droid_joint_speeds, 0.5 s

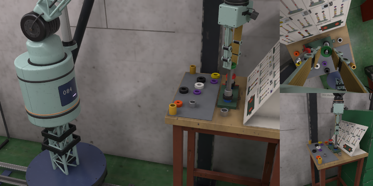R joints -11 43 79 0 59 24, 910 178 1068, -1 0 -100, -22 -98 0, 43. Torso joints 144. Base. Camera 1267 -1086 1653, -47 73 -49, 86 51 -5

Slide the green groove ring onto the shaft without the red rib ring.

[0.00, 0.13, 0.11, 0.00, -0.24, 0.00, 0.79, 0.000, 0.000, 0.000, 0.000]
